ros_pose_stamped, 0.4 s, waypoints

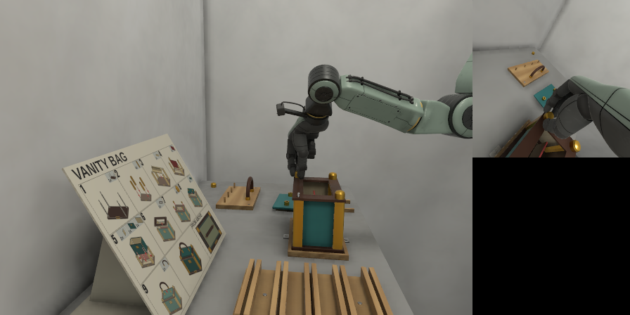R 608 130 155, 0 0 -100, 46 -89 0, 11, tips 19 39 148, 32 69 150, 8 70 149, -13 52 68. Base. Camera 389 1086 373, 38 -91 -18, -92 -39 -1
pose: {position: {x: 0.6079, y: 0.1305, z: 0.1550}, orientation: {x: -0.971, y: -0.238, z: -0.002, w: 0.001}}
gripper: {position: 0.0113}
thumb: {thumb_x: 0.0185, thumb_y: 0.0391, thumb_z: 0.1483}
index: {index_x: 0.0316, index_y: 0.0688, index_z: 0.1496}
middle: {middle_x: 0.0081, middle_y: 0.0703, middle_z: 0.1493}
ring: {ring_x: -0.0135, ring_y: 0.0521, ring_z: 0.0677}
base: {forward: 0.0000, left: 0.0000, turn_left: 0.000}

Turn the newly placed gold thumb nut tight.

pose: {position: {x: 0.6072, y: 0.1303, z: 0.1566}, orientation: {x: -0.995, y: -0.102, z: 0.002, w: 0.000}}
gripper: {position: 0.0005}
thumb: {thumb_x: 0.0216, thumb_y: 0.0541, thumb_z: 0.1433}
index: {index_x: 0.0296, index_y: 0.0608, index_z: 0.1467}
middle: {middle_x: 0.0074, middle_y: 0.0640, middle_z: 0.1472}
ring: {ring_x: -0.0135, ring_y: 0.0522, ring_z: 0.0677}
